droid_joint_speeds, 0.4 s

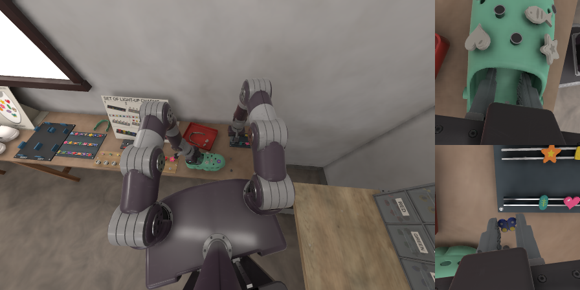R joints 8 60 13 91 12 17 -10, 466 -232 79, 0 6 -100, -15 -99 -6, 23. L joints -15 69 7 102 -96 -25 4, 376 6 51, -13 -40 -91, -95 30 0, 30. Torso joints 819. Base. Head -13 61. Camera 7 -16 897, 47 -11 -87, -23 -97 0

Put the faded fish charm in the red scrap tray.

[0.00, -0.12, 0.10, -0.02, 0.48, 0.24, -1.13, 1.00, 0.00, 0.00, 0.00, 0.00, 0.00, 0.00, 0.00, 0.68, 0.000, 0.000, 0.000, 0.000, 0.00, 0.00]
